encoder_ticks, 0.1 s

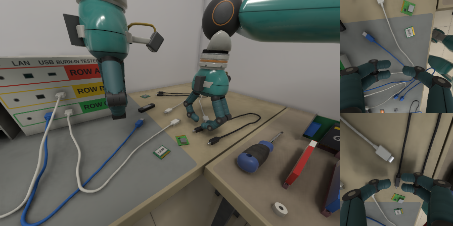R joints 82 46 -63 102 78 -90 -148, 458 -87 17, -5 5 -100, -78 -62 1, 19, tips 0 -19 129, 12 17 130, -12 17 130. L joints 101 53 -74 121 92 -91 115, 379 95 100, -3 7 -100, -91 -42 0, 22, tips 0 20 129, 12 -19 130, -12 -19 130. Torso joints 434. Base. Head 0 29. Camera 194 0 197, 88 0 -48, 0 -100 0
2980,2567,1335,3206,2941,1022,369,19,0,-19,129,12,17,130,-12,17,130,3192,2650,1206,3429,3093,1016,3360,22,0,20,129,12,-19,130,-12,-19,130,434,0,0,2048,2049,2374

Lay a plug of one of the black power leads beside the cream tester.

2969,2566,1329,3208,2927,1029,387,22,0,-21,130,12,19,131,-12,19,131,3192,2650,1206,3429,3093,1016,3360,22,0,21,130,12,-19,130,-12,-19,130,434,0,0,2048,2047,2373
